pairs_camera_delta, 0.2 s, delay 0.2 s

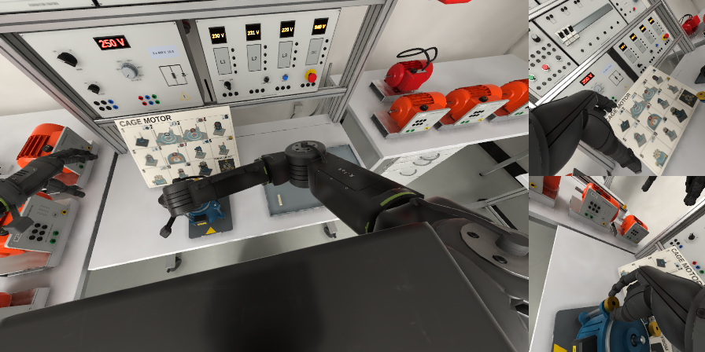R -272 107 561, 0 51 86, -88 -41 24, 6, tips 3 27 105, 21 53 105, 6 38 58, -9 34 52, -18 33 47. L -449 -2 444, 9 10 99, -21 98 -8, 81, tips 13 10 103, 18 -89 104, 3 -90 105, -11 -90 102, -24 -88 86. Base. Camera 721, 0 -50 -86

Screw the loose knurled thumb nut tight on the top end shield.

R: position x=+0 y=+0 z=+0 grip=-6 thumb thumb_x=+12 thumb_y=+9 thumb_z=-3 index index_x=-6 index_y=-7 index_z=-3 middle middle_x=+0 middle_y=+0 middle_z=-1 ring ring_x=+0 ring_y=+0 ring_z=+0 little little_x=+0 little_y=+0 little_z=+0 | L: position x=+0 y=+0 z=+0 thumb thumb_x=+0 thumb_y=+0 thumb_z=+0 | base forward=+0 left=+0 turn_left=+0.0
